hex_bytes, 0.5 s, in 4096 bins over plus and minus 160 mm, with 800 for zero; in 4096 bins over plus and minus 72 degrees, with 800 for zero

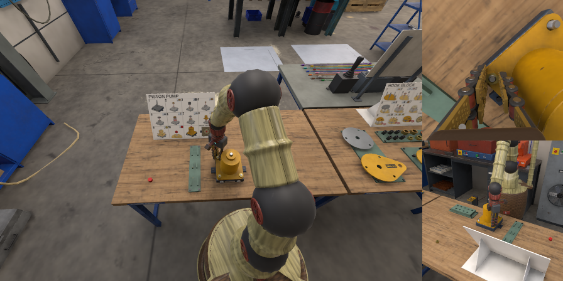R 42 832 524, 4 100 -5, 80 -6 -60, 19. Base. Camera 1737, 0 79 61, 100 0 0

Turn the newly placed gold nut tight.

7FA8037FA7FD806E46ED2800800800
